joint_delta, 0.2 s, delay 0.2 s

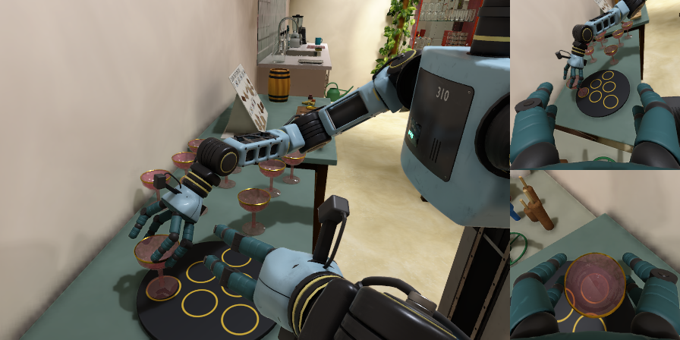R joints 50 18 -61 82 45 -48 97, 608 45 126, 52 54 -67, 72 -70 0, 76, tips 19 -46 131, 19 46 131, -19 48 131, -19 -48 131. L joints -14 37 34 127 -73 87 -166, 378 246 274, 32 -86 -40, -91 -17 -38, 112, tips 19 66 131, 19 -66 131, -19 -66 131, -19 66 131. Torso joints 691. Base. Camera 377 568 544, 6 -90 -42, -100 -7 2

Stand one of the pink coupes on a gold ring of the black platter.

R497498499495499506497512t500490500i500511500m500496502r500504502 L501500499499500500500500 B500500500
